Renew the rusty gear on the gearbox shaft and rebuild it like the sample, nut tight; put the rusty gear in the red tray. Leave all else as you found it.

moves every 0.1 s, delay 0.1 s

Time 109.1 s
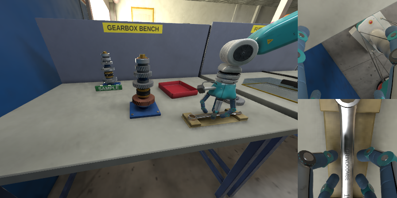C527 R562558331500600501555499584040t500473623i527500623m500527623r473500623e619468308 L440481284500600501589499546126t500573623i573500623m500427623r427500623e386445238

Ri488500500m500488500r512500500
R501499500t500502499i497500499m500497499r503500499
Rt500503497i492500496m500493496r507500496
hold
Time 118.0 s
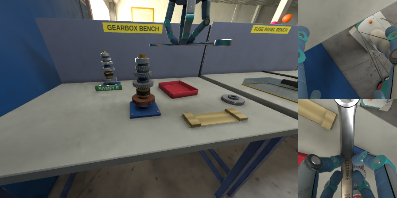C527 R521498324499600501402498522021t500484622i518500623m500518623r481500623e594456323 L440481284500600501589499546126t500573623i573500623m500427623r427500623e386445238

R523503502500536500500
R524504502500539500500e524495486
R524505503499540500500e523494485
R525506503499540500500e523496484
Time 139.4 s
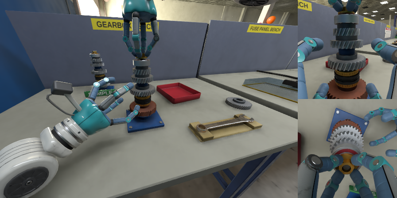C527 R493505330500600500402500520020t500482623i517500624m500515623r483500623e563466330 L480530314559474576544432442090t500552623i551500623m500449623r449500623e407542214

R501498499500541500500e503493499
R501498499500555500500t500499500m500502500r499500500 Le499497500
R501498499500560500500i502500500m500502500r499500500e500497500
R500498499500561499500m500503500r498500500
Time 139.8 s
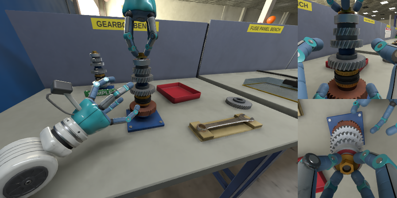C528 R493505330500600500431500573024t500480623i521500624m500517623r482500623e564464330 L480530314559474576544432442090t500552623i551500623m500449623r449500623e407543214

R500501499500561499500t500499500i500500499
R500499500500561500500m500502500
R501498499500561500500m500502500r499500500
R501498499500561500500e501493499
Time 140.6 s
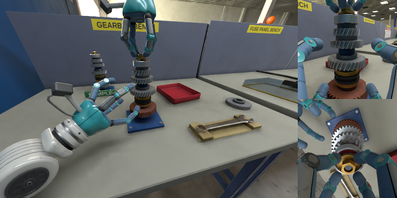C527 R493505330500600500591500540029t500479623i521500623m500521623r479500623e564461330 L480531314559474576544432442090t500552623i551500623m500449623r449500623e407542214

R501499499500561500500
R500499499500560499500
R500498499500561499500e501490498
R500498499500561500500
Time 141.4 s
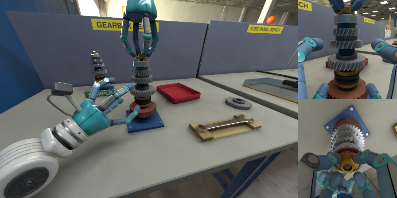C527 R493505330500600500520500402029t500479623i521500623m500521623r479500623e564455329 L480531314559474576544432442090t500552623i551500623m500449623r449500623e407542214

R500499500500562500500
R501499500500561500500
R501499499500561499500
R500499499500561499500
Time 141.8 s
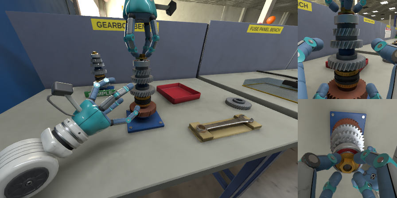C527 R493505330500600500445500417029t500479623i521500623m500521623r479500623e564453328 L480531314559474576544432442090t500552623i551500623m500449623r449500623e407542214

R500500499500561500500
R500500500500547500500
R501499499500524500500
R500499499500507500500
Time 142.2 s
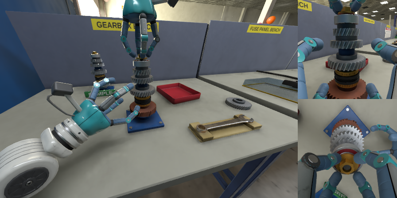C527 R493506330500600500402500478029t500479623i521500623m500521623r479500623e564451327 L480531314559474576544432442090t500552623i551500623m500449623r449500623e407542214

hold
hold
R501499499500499500500t500505500i495500500m500496500r504500500
R501499499500498500500
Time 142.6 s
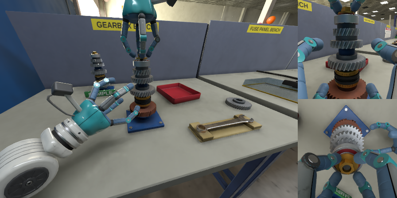C527 R493506331500600500402500479028t500479623i521500623m500521623r479500623e564451327 L480531314559474576544432442090t500552623i551500623m500449623r449500623e407542214

R501498499500497500500t500505500
R500498499500496500500t500505500i495500500m500496500r499500500
R500499499500494500500t500500499i500500499m500496501
R500499499500489501500t500504498i494500497m500495498r506500498
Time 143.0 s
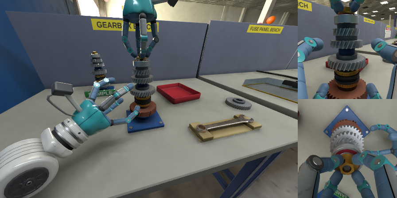C527 R493505330500600500403500474021t500483624i518500624m500518623r481500623e564451328 L480531314559474576544432442090t500552623i551500623m500449623r449500623e407542214

R500499500500471501500t500510494i485500492m500487493r515500493e501500500
R500499500500451500500t500514493i482500490m500484490r519500491
R500499500501441500500m500483490
R500498499500439501500t500512494i484500491m500486492r515500492
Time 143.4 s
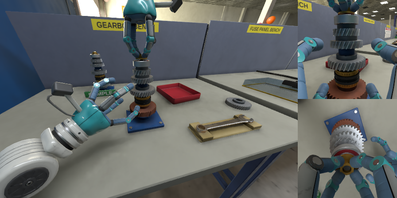C527 R493506331500600500429500430016t500485622i514500621m500514621r486500621e564451328 L480531314559474576544432442090t500552623i551500623m500449623r449500623e407542214

R500498499500439501500t500513493i482500490m500484491r517500490
R500498499500439501500t500514492i480500488m500483490r518500489
R499498499500439501500t500515491i479500487m500482489r520500488
R499498499500439501500t500515492
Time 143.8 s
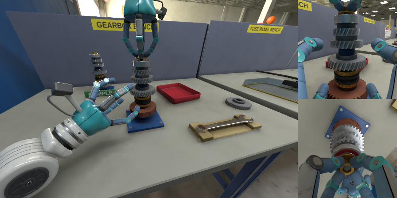C527 R493506330500600500511500401015t500486622i513500621m500514621r486500621e565455329 L480531314559474576544432442090t500552623i551500623m500449623r449500623e407542214

R499498499501439501500
R499498499501438500500
R499498499500439500500
R499498499500439501500e499504501
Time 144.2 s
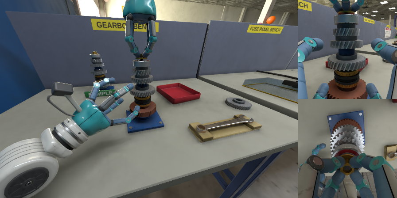C527 R493506331500600500584500446015t500486622i513500621m500514621r486500621e564458329 L480531314559474576544432442090t500552623i551500623m500449623r449500623e407542214

R500498499500439501500
R500498499500438501500
R499498498500439500500
R500498498500439500500
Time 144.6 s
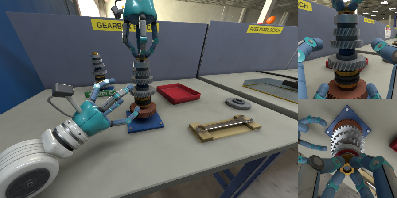C527 R493506331500600500595500532015t500486622i513500621m500514621r486500621e564461330 L480531314559474576544432442090t500552623i551500623m500449623r449500623e407542214

R500498498500438501500
R500498498500438501500
R500498498500439501500
R500498498500438500500m500483490e499501500
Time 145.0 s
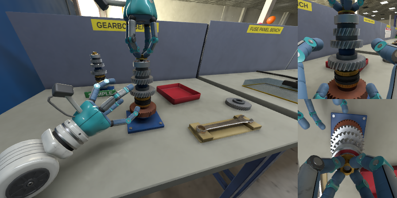C528 R493506331500600500523500597015t500486622i513500621m500514621r486500621e564464330 L480531314559474576544432442090t500552623i551500623m500449623r449500623e407542214

R500498499501439500500
R500498499501440501500
R500498499500439501500
R500498499500438500500
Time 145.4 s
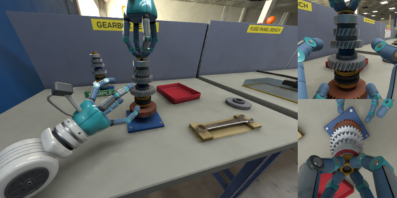C527 R493505331500600500439500579015t500486622i513500621m500514621r486500621e564465330 L480531314559474576544432442090t500552623i551500623m500449623r449500623e407542214

R500498499500438500500
R500498499500443501500
R500499499500464501500
hold
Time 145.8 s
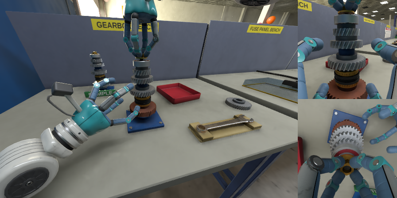C527 R493505331500600500402500519015t500486622i513500621m500514621r486500621e563466330 L480531314559474576544432442090t500552623i551500623m500449623r449500623e407542214

hold
Rm500484491r520499487
Rt500511494i484500491m500487494r516500491
R500498499500501500500t500504498i494500497m500496498r506500497
R500498499500503500500t500499500i501500500m500501500r499500500
R500497499500506500500t500498500i502500500m500502500r498500500
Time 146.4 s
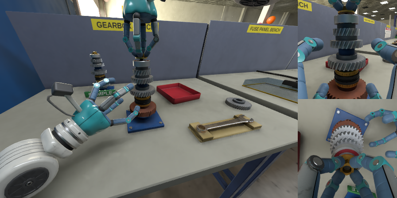C527 R493505331500600500401500515016t500485622i514500622m500515622r485500621e563466330 L480531314559474576544432442090t500552623i551500623m500449623r449500623e407542214

R500497499500512500500t500497500i503500500m500503500r497500500
R500497499500531500500t500497500i503500500m500503500r497500500
R501498499500550500500m500502500
R501499499500559500500
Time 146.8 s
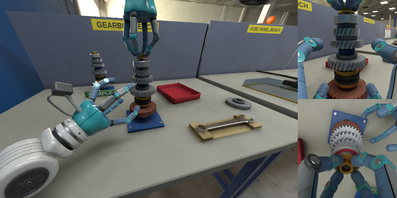C527 R493505330500600500412500547023t500482623i517500622m500518622r482500622e563465330 L480531314559474576544432442090t500552623i551500623m500449623r449500623e407542214

R501499499500560499500t500499500e502492499
R500499500500561499500t500498500i502500501m500502501r499500501
R500498500500561499500i503500501m500503501r498500501
R501499499500561500500
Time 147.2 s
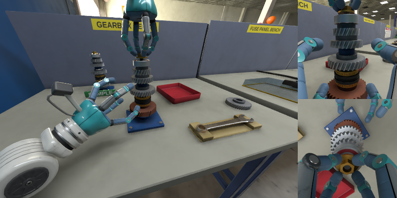C527 R493505331500600500470500595025t500480623i518500622m500518622r481500622e564463330 L480531314559474576544432442090t500552623i551500623m500449623r449500623e407542214

R501499499500561500500r498500501
R500498499500561500500t500499500i502500500
R500498499500561499500m500501500
R500499499500561499500
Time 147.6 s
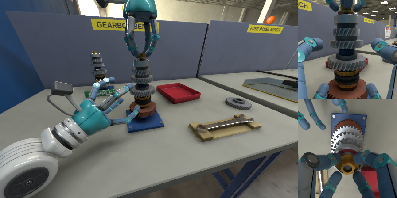C527 R493505330500600500564500577029t500479623i521500623m500521623r479500623e564461330 L480530314559474576544432442090t500552623i551500623m500449623r449500623e407542214

R501499500500562500500
R501498500500562500500
R501498499500561500500
R500499499500561499500
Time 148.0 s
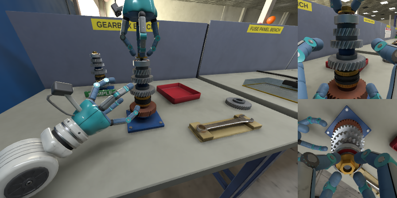C527 R493505331500600500600500508030t500478623i522500623m500521623r479500623e564459329 L480530314559474576544432442090t500552623i551500623m500449623r449500623e407542214

R500499499500560499500e499493499
R500499499500561500500
R500498499500561500500
R500499499500561500500
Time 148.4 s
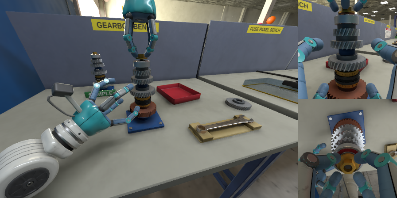C527 R493505331500600500569500428030t500478623i522500623m500521623r479500623e564457329 L480531314559473576544432442090t500552623i551500623m500449623r449500623e407542214

R500499499500561499500
R501499499500562499500e499491498
R501498499500561500500
R500498499500561500500
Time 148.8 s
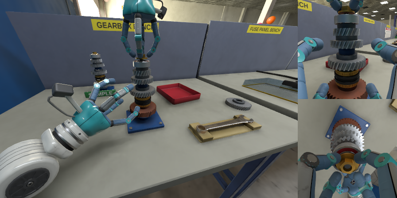C527 R493506330500600500486500401030t500478623i522500623m500521623r479500623e564454328 L480531314559474576544432442090t500552623i551500623m500449623r449500623e407542214

R500500500500561500500
R500500500500561500500
R501500499500557500500
R501499499500537500500
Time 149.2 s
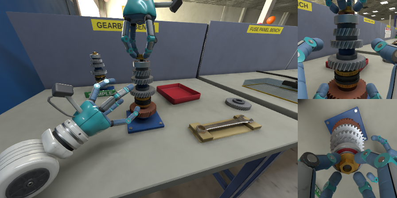C527 R493506331500600500414500449030t500478623i522500623m500521623r479500623e565452328 L480531314559474576544432442090t500552623i551500623m500449623r449500623e407542214

hold
hold
hold
Rt500504501i496500501m500496501r505500500
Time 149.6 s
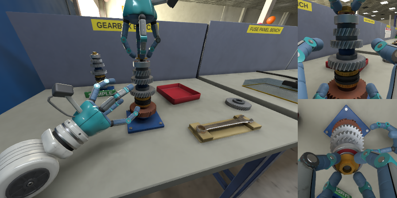C527 R493506331500600500402500479030t500478623i522500623m500521623r479500623e565451327 L480531314559474576544432442090t500552623i551500623m500449623r449500623e407542214

R500498499500498500500
R500499499500497500500t500505500i496500500m500496500r505500500
R500499499500496500500t500506500i494500500m500494500r506500500
R500499499500494500500t500506500i496500500m500494500r501500500
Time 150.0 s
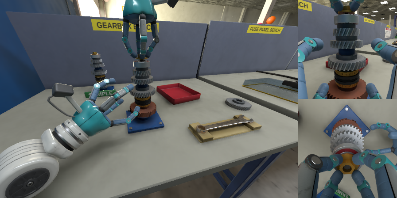C527 R493506331500600500403500476022t500483623i519500624m500518623r482500624e564451327 L480531314559474576544432442090t500552623i551500623m500449623r449500623e407542214

R500499499500489500500t500501499i498500499m500498499r503500499
R500500499500471500500t500507496i489500494m500489494r512500494
R500500499500451500500t500514491i480500488m500480488r521500488e499504501
R501499499500441500500t500518489i474500484m500475484r526500483
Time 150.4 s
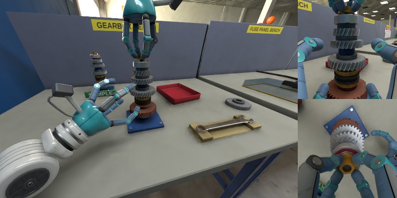C527 R493506331500600500415500448021t500483624i519500624m500517624r482500624e564452328 L480531314559474576544432442090t500552623i551500623m500449623r449500623e407542214

R500499499500438500500r526500484
R500499499500439500500t500518490
R500499500500439501500
R500499500500438501500
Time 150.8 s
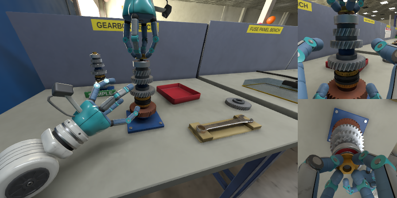C527 R493506330500600500488500401021t500483623i519500624m500517624r482500624e564454328 L480531314559474576544432442090t500552623i551500623m500449623r449500623e407542214

R500499500500439501500
R500499500501439500500
R499499500501439501500
R499499500500439501500
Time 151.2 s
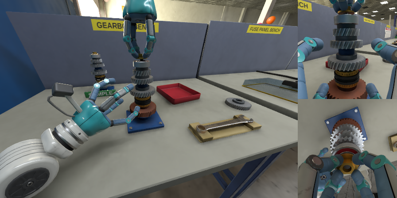C527 R493505330501600500570500429021t500483623i519500624m500517624r482500624e564457329 L480531314559474576544432442090t500552623i551500623m500449623r449500623e407542214

R499499500500439501500e499504501
R499499499500438501500
R499499499500438501500
R499499499500438501500
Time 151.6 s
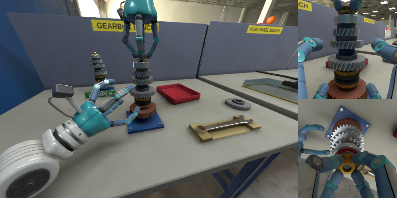C527 R493506331501600500600499510021t500483623i519500624m500517624r482500624e564460330 L480532314559474576544432442090t500552623i551500623m500449623r449500623e407542214

R499499499500439501500
R499499499499439501500
R499499499499439501500
R499499498499438501500
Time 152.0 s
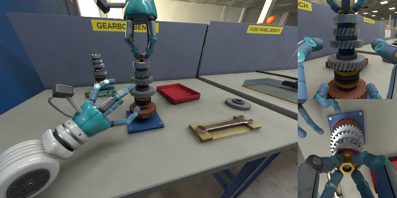C527 R493506331501600500555499584021t500483623i519500624m500517624r482500624e564462330 L480532314559474576544432442090t500552623i551500623m500449623r449500623e407542214

R499499498500438501500
R499499498500439501500
R499500498499438501500
R499500498499438500500
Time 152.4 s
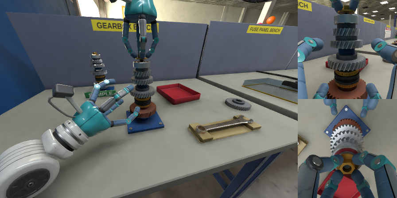C527 R493506331500600501468499595021t500483623i519500624m500517624r482500624e563465330 L480532314559474576544432442090t500552623i551500623m500449623r449500623e407542214

R500500498499439500500e501502500
R500500498499439501500
R500500498500443501500
R500500498500464500500
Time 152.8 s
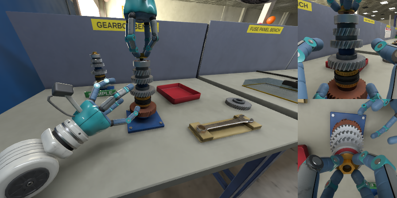C527 R493505331500600500406500535021t500483623i519500624m500517624r482500624e563465330 L480531314559474576544432442090t500552623i551500623m500449623r449500623e407542214

hold
R500500498499498500500
hold
Ri475500485
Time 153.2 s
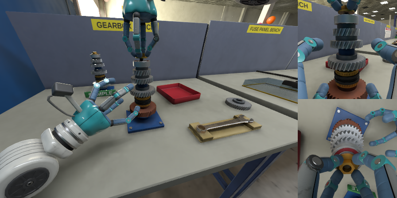C527 R493505331500600500401500514021t500483623i519500624m500517624r482500624e563466330 L480531314559474576544432442090t500552623i551500623m500449623r449500623e407542214

R500499498500501500500t500513493i481500489m500481489r520500489
R500499498500503500500t500503497i493500496m500494496r507500496
R500498498499507500500t500496499i502500499m500503499r498500499
R500497498499513500500t500495500i503500500m500504500r496500500
R501497499500529500500t500495501i504500500m500505500r496500500
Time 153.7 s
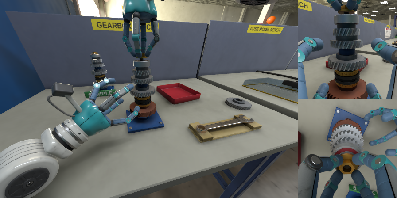C527 R493505331500600500402500518022t500482622i519500623m500517623r481500623e563466330 L480531314559474576544432442090t500552623i551500623m500449623r449500623e407542214

R501498499500545499500t500498501i503500501r497500500
R501499499500553499500i501500500m500501500r499500500
R500499499500555500500
R500499500500556500500
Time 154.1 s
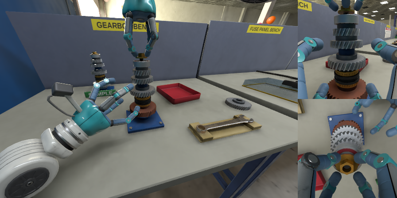C527 R493505330501600500427500569030t500478623i522500623m500522623r478500623e563465330 L480531314559474576544432442090t500552623i551500623m500449623r449500623e407542214

R501499500500555500500
R501500499500555500500
R500500499500552500500e502493499
R500499499500533499500
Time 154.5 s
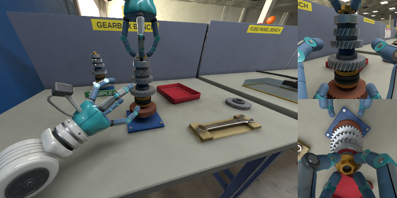C527 R493505330500600500509500600029t500478623i521500623m500521623r478500623e564463330 L480531314559474576544432442090t500552623i551500623m500449623r449500623e407542214

hold
hold
R501499499500500501500
hold
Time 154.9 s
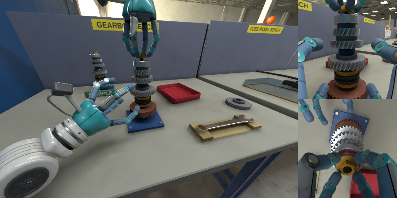C527 R493505331501600500529500596029t500478623i521500623m500521623r478500623e563462330 L480531314559474576544432442090t500552623i551500623m500449623r449500623e407542214

hold
R500498500500499500500t500505500i496500500m500496500r505500500
R500498500501498500500t500506500i495500500m500495500
R500498500501497500500t500506500i495500500m500495500r506500500
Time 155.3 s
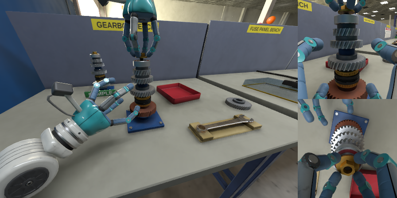C527 R493505331500600500529500596028t500479623i521500623m500521623r479500623e564462330 L480531314559474576544432442090t500552623i551500623m500449623r449500623e407542214

R500499499500496500500t500506500i495500500m500495500r506500500
R500499499500494500500t500506500i497500500m500500499r501500499
R500500499500489500500t500506497i491500496m500490496r511500495
R500500499500473500500t500512492i482500490m500481490r520500489
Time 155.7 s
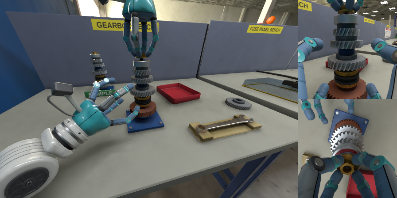C527 R493505331500600500523500597021t500485625i518500624m500519624r481500625e564462330 L480531314559474576544432442090t500552623i551500623m500449623r449500623e407542214

R501500500500456500500t500517488i475500484m500473484r527500483
R500500500500447500500
R500499500500445500500t500515491
R500499500500445500500r527500484
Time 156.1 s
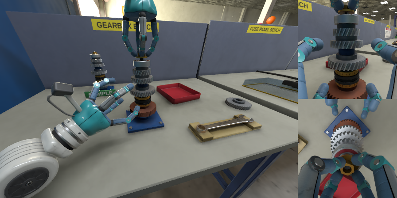C527 R493505331500600500468500595018t500487622i517500624m500519624r481500624e563463330 L480531314559474576544432442090t500552623i551500623m500449623r449500623e407542214

R500498500500444500500
R500497500500444500500
R500497500500449500500
R500498500500468500500m500479487
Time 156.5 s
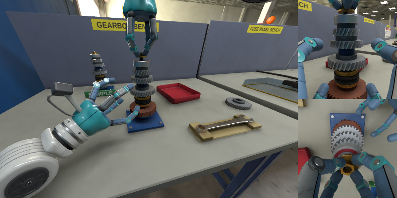C527 R493504330500600501409500541013t500488622i517500624m500514622r481500624e563465330 L480531314559474576544432442090t500552623i551500623m500449623r449500623e407542214

R499498500500487500500
hold
hold
R499494500500502501500
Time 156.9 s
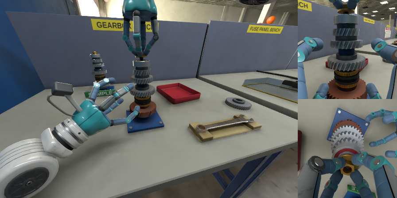C527 R493504331501600501401501513013t500488622i517500624m500515622r481500624e563466330 L480531314559474576544432442090t500552623i551500623m500449623r449500623e407542214

R499490500500505501500
R500489500500513500500t500512493i478500487m500482489r523500486
R500490499500521500500t500510494i481500489m500484491r521500488
R501490499500531500500t500509495i482500490m500485492r520500489
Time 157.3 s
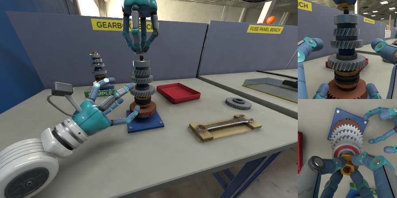C527 R493502331500600500402500522013t500488622i517500624m500515622r481500624e563464330 L480531314559474576544432442090t500552623i551500623m500449623r449500623e407542214

R502488499500539500500
R507490500500542500500e508488498
R514493500500541500500e514489498
R523496500500540500500e522494498
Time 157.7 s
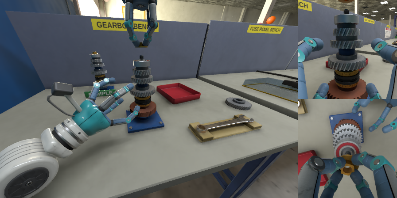C527 R494498331500600500427500568014t500487622i517500624m500515622r481500624e564460330 L480531314559474576544432442090t500552623i551500623m500449623r449500623e407542214

R529500501500539500500
R531502502500537500500
R531504501500537500500
R528508500500538500500
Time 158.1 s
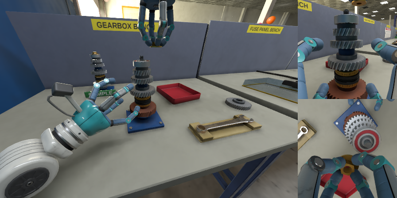C527 R505498332500600501476499597014t500487622i517500624m500515622r481500624e575459329 L480531314559474576544432442090t500552623i551500623m500449623r449500623e407542214

R524513501500539499500
R518519501499539499500
R514524500500538500500
R511528500500538500500
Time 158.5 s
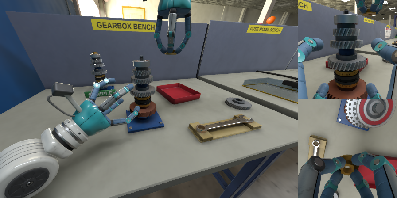C527 R515504332500600500532500595014t500487622i517500624m500515622r481500624e586460326 L480531314559474576544432442090t500552623i551500623m500449623r449500623e407542214

R509529500500537500500
R508530500500537500500
R509529500500537500500e508509498
R509529500500537500500e507509498
